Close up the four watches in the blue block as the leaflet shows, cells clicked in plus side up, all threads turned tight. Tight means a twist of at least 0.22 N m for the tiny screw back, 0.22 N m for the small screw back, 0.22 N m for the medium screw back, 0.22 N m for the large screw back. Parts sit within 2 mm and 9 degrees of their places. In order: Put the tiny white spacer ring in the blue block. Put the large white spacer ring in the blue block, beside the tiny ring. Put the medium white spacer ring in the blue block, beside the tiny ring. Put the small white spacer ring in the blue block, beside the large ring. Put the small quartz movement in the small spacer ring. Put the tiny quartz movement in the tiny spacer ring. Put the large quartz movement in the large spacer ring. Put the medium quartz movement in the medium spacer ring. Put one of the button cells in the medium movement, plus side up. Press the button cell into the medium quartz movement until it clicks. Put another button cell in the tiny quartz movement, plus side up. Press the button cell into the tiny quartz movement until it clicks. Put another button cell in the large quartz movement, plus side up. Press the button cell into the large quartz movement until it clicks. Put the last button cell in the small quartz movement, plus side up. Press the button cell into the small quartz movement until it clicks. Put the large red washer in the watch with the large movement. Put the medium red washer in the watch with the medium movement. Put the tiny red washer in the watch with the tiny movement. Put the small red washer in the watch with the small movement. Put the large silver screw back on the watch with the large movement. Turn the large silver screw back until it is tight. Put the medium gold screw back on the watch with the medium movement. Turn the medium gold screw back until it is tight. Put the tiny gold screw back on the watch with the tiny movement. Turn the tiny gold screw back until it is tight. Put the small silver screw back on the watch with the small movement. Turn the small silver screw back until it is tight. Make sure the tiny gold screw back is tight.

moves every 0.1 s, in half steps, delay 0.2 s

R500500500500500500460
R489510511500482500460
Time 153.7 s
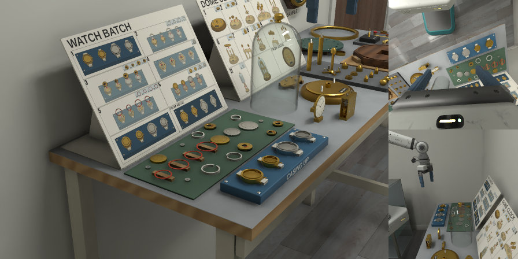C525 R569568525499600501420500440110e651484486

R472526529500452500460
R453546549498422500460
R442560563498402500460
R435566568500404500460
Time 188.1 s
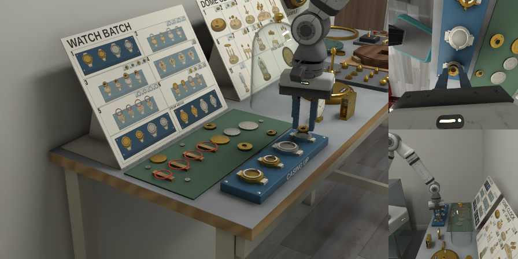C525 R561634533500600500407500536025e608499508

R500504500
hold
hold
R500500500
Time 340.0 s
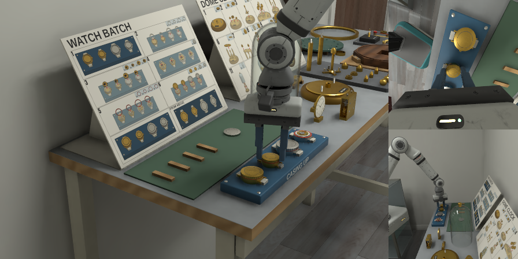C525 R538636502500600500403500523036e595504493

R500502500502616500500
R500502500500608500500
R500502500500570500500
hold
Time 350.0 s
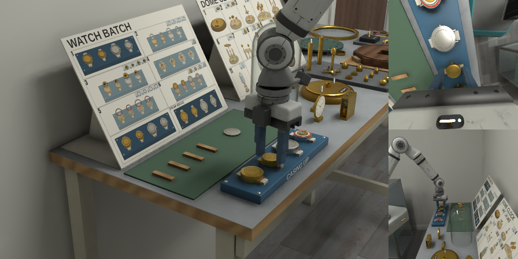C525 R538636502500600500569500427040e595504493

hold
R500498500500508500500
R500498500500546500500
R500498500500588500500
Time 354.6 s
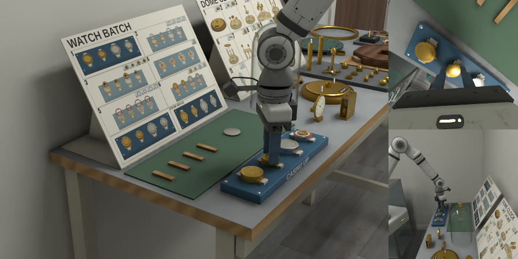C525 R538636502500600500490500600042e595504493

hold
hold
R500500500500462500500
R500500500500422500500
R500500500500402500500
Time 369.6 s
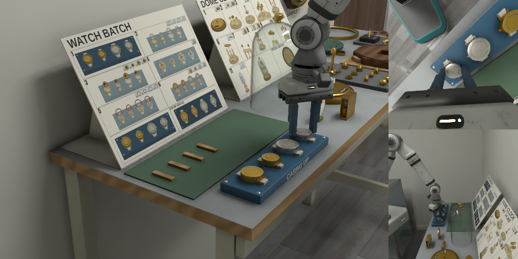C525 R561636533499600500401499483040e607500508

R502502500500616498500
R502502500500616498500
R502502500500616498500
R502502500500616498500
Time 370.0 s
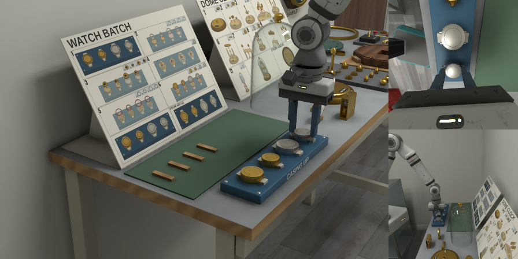C525 R561636533499600500415499553040e607500508

R500502500500616498500
R500502500500608498500
R500502500500570500500
R500502500500530500500
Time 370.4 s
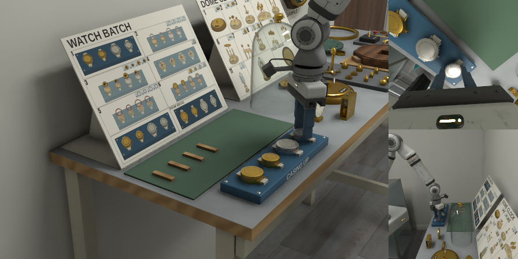C525 R561636533500600500492500600040e607500508

hold
hold
R500502500500500500510
R500502500500500500508
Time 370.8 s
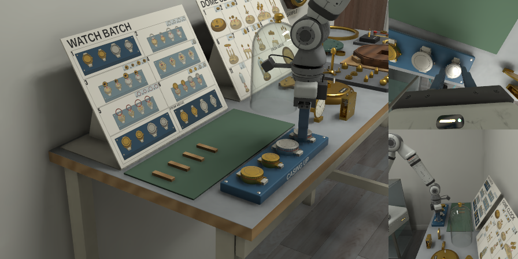C525 R561636533500600500523500597040e607500508

hold
hold
R502500500500496500500
R500500500500484500500
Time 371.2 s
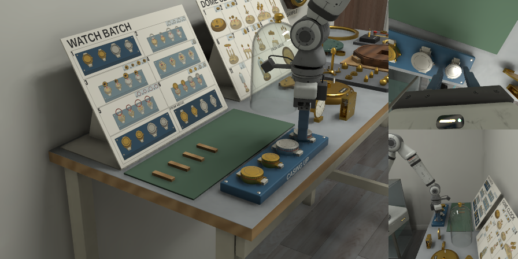C525 R561636533500600500523500597049e607500508

R500498500500464500500
R500498500500432500500
R500498500500402500500
R500500500500388502500
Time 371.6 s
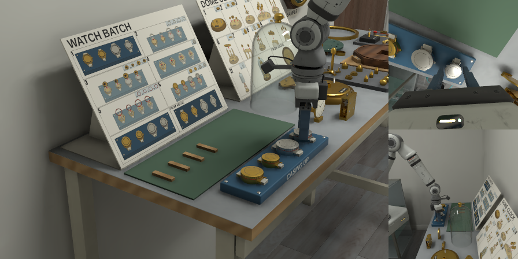C525 R561636533500600500511500599048e607500508

R500500500498384502500
R500500500498384500500
R500500500500384500500
R500500500500384500500
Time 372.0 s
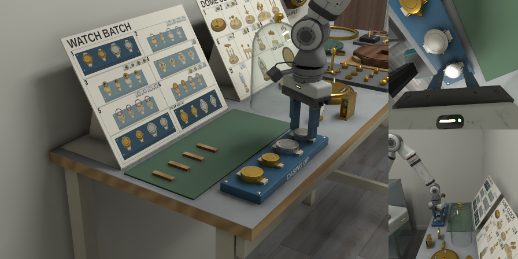C525 R561636533500600500440500580048e607500508

R500500500498384500500
R500500500498384500500
R500500500498384502500
R500498500500384502500
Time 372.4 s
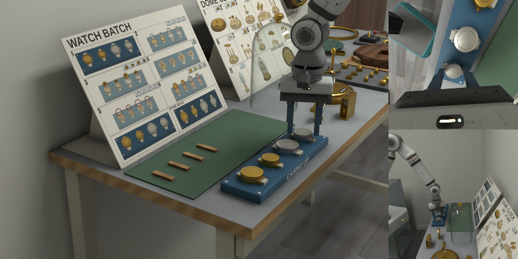C525 R561636533500600500400500510048e607500508

R500498500500384500500
R500500500500384500500
R500500500498384500500
R502500500498384500500
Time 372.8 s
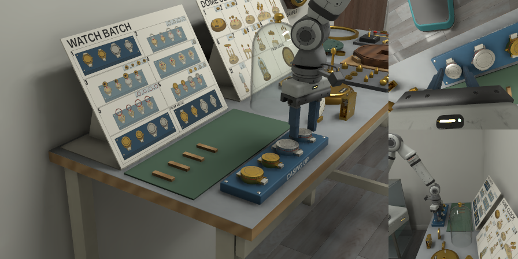C525 R561636533500600500426500433048e607500508

R500500500500384500500
R500500500500384502500
R500500500500390502500
R500500500500430500500
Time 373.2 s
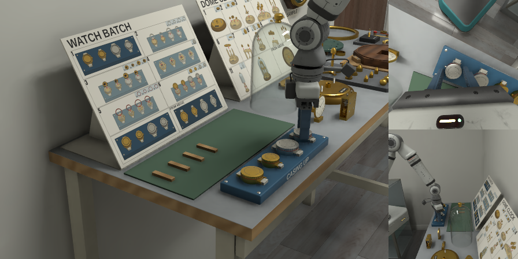C525 R561636533500600500489500401048e607500508

R500500500500472500500
hold
R500498500500500500460
R500498500500502500460
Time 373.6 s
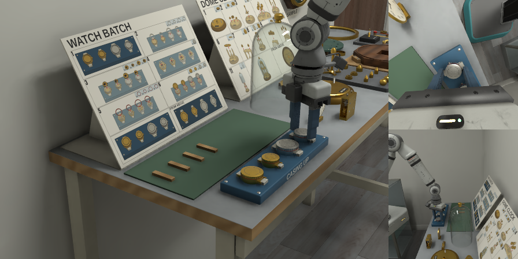C525 R561636533500600500550500413048e607500508

R500500500500500500460
R500500500500500500460
R500500500500508500500
R500500500500544500500
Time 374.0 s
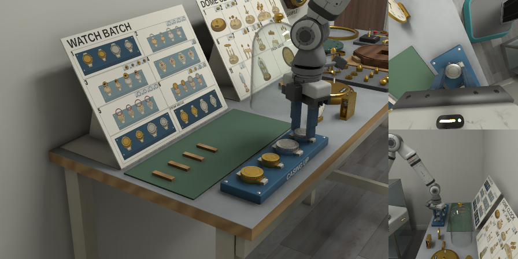C525 R561636533500600500550500413040e607500508

R500500500500582500500
R500500500500604498500
R500500500500608498500
R500500500502608500500
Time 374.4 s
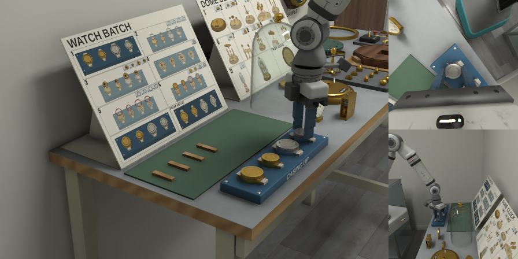C525 R561636533500600500522500403040e607500508

R500500500502608500500
R500500500502608498500
R500500500500608498500
R500500500502610498500
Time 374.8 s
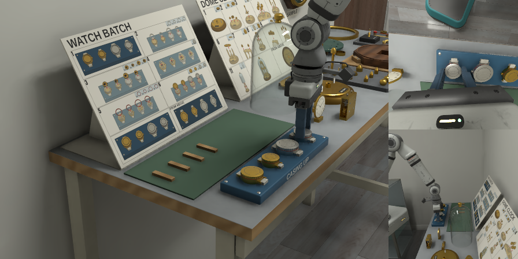C525 R561636533500600500448500415040e607500508

R500500500502610500500
R500500500502608500500
R500500500500608498500
R500500500500608498500
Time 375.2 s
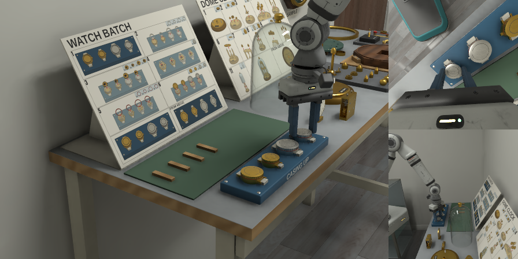C525 R561636533500600500403500476040e607500508

R500500500500608498500
R502500500500608500500
R502500500500610500500
R502500500500610498500
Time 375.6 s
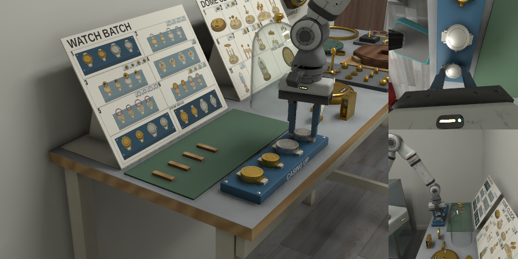C525 R561636533500600500414500551040e607500508

R502500500502608498500
R502500500502608498500
R502500500500602498500
R502500500500566500500
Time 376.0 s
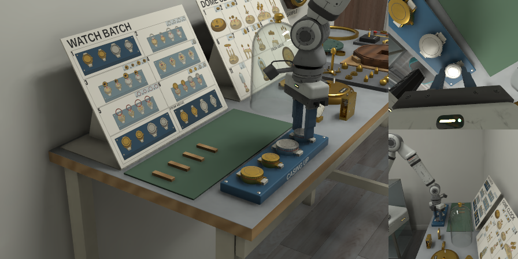C525 R561636533500600500466500594040e607500508

hold
hold
hold
R502500500500500498510
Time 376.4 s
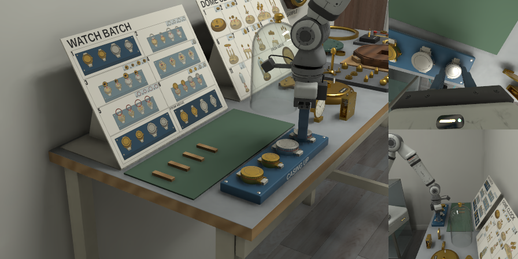C525 R561636533500600500523500597040e607500509

R502500500500500498508
hold
hold
R498498500500476500500
R498498500500436502500
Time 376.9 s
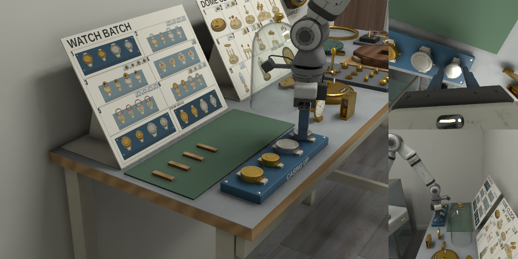C525 R561636533500600500523500597048e607500509

R500500500500406502500
R502500500500396500500
R500500500500394500500
R498500500498394500500
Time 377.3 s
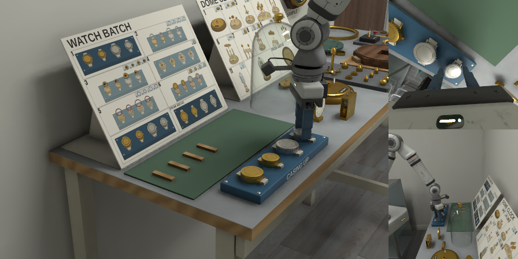C525 R561636533500600500494500600048e607500508

R500500500498394500500
R500500500498394500500
R500500500500394502500
R500498500500394502500
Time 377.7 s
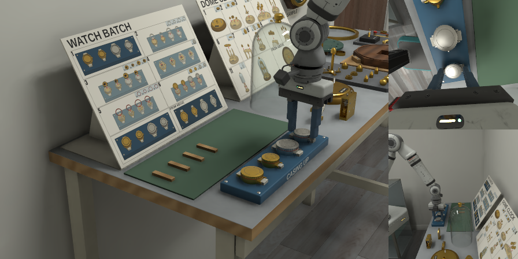C525 R561636533500600500421500561048e607500508

R502498500500396500500
R500500500498396500500
R500500500498394500500
R500500500500394500500
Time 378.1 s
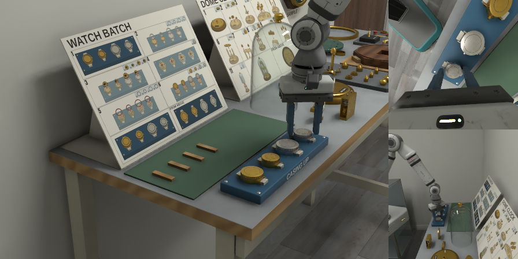C525 R561636533500600500400500499048e607500508

R500500500500394500500
R500500498498394500500
R500500500498394500500
R500498500500394502500
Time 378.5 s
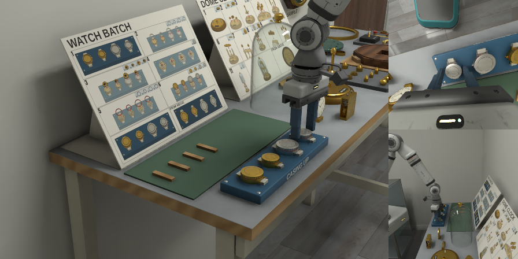C525 R561636533500600500435500424048e607500508

R500498500500394502500
R502500500500394500500
R500500500500418500500
R500500500500458500500
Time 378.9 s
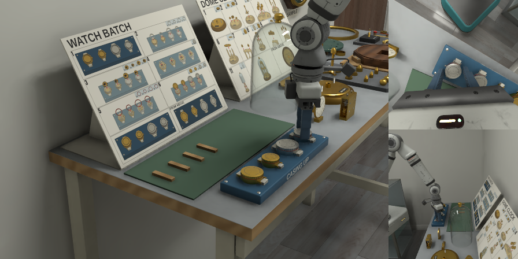C525 R561636533500600500505500400048e607500508

R500500500500488500500
hold
R500500500500500500460
R500498500500500500460
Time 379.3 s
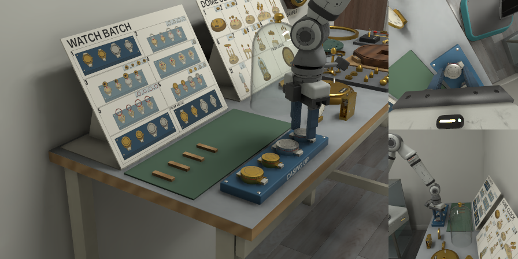C525 R561636533500600500542500409048e607500508

R500498500500500500460
R500500500500500500460
R500500500500500500490
R500500500500500500490
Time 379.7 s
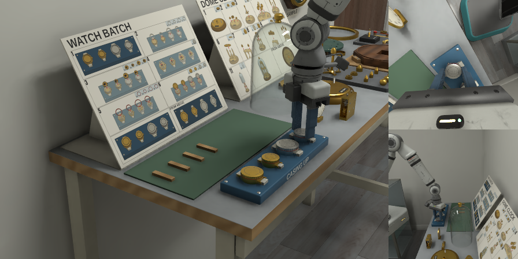C525 R561636533500600500542500409040e607500508

R500500500500526500490
R500500500500570500500
R500500500500602500500
R500500500500614500500
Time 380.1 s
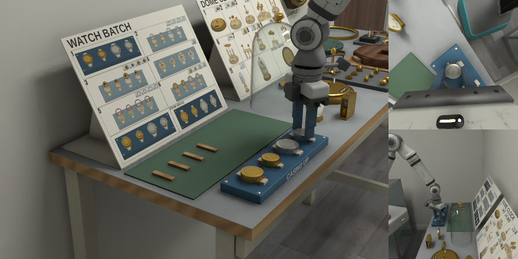C525 R561636533500600500530500405040e607500508

R500500500502616500500
R500500500502616498500
R500500500500616498500
R500500500500616498500
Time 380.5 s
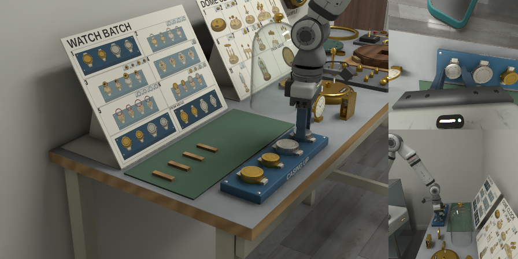C525 R561636532500600500461500408040e607500508

R500500500502616498500
R500500502502616498500
R500500502502616498500
R500500502502616498500
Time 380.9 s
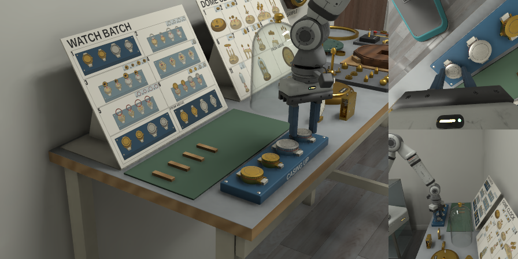C525 R561636532500600500403500477040e607500508

R502500502502616498500
R502500500500616498500
R502500500500618500500
R502500500500618498500
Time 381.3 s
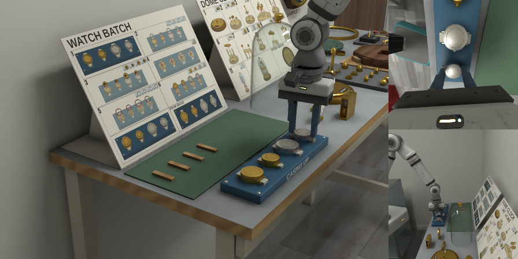C525 R561636532500600500417500556040e607500508

R500500500500600498500
R500500500502566500500
R500500500502536500500
hold
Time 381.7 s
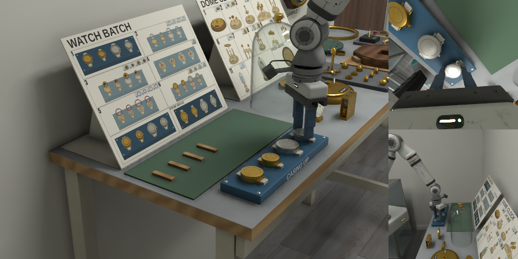C525 R561636533500600500476500597041e607500509

R500500500500504500500
hold
hold
R500500500500514500500
R500500500500526500500
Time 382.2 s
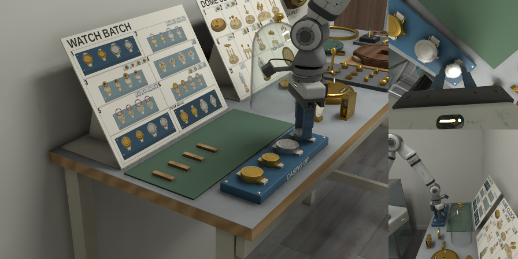C525 R561636533500600500486500599040e607500508

R500500500500522500500
hold
hold
R500500500500502500510
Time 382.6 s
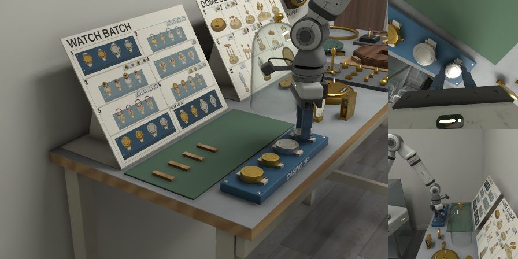C525 R561636533500600500498500600040e607500508

R500500500500502500508
hold
hold
hold
hold
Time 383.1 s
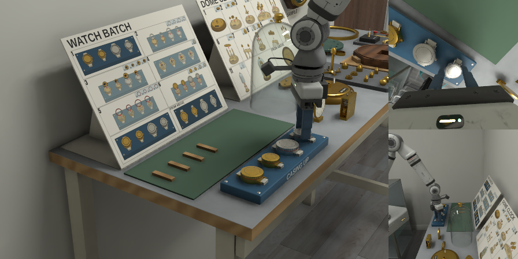C525 R561636533500600500498500600048e607500508

R500486500
R498474498500496500496
R486472480500480500500
R471482458500460500500
R456488438500442500500
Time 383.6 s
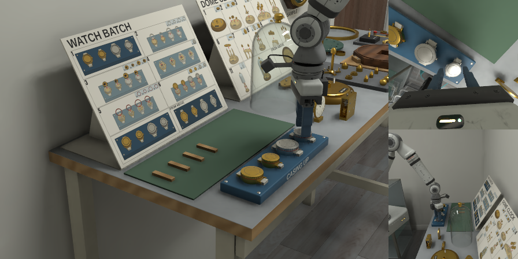C525 R561634532500600500498500600048e608499507

R447494427500432500500
R443498422498428500500
R443502422498426500500
R449504427498428502500
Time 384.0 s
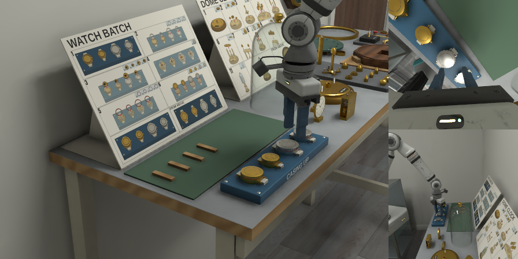C525 R553631521500600501461499592044e606498501

R456506434498434502500
R466510451498444500500
R476512469500454500500
R488506484500474500500
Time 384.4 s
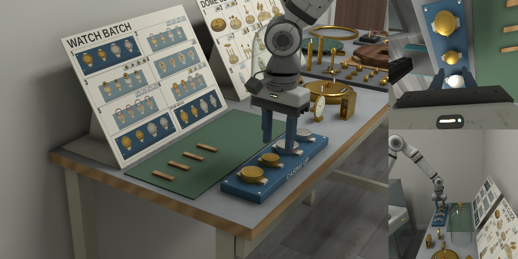C525 R542631506500600500421500561044e600501494

R497500494500490502500
R500500500
hold
hold
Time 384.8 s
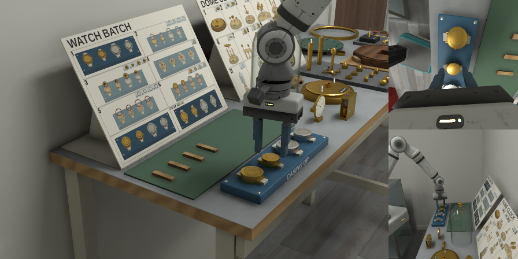C525 R538633502500600500410500543044e597503492

hold
R500506500
R500514500
R500516500
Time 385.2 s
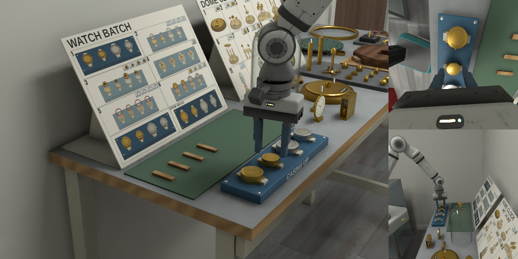C525 R538633502500600500410500543044e597503492

R500510500
R500504500
hold
R500500500500500500460
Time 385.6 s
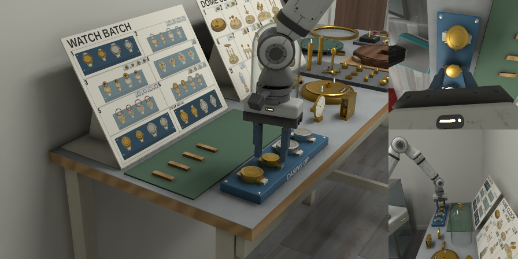C525 R538636502500600500410500543044e595504493

R500500500500500500460
R500500500500500500460
R500500500500500500463
R500500500500508500500
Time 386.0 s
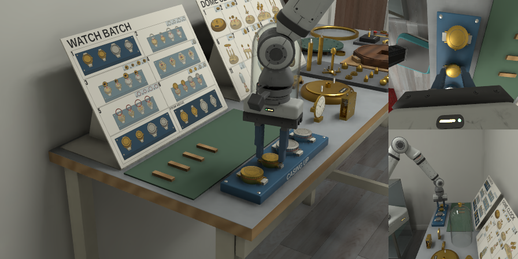C525 R538636502500600500410500543036e595504493

R500500500500546500500
R500500500500590500500
R500500500500612500500
R500500500500610500500
